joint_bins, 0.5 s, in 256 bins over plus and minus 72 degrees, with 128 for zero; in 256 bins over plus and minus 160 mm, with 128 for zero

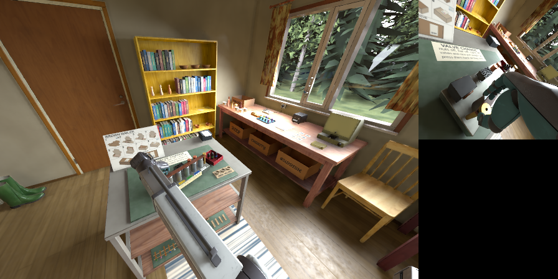R joints -4 97 118 -35 -85 71, 697 -57 167, 0 -1 -100, 38 -93 0, 37, tips 14 21 122, 24 73 123, 7 73 123, -8 31 77, -18 32 67. Torso joints 588. Base. Camera 24 115 797, 67 -54 -51, -63 -78 0

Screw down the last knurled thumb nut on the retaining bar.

135 128 125 138 145 99 95 129 129 128 128 128 128 128 128 128 128 128 128 128 128 128 128 128 128 128
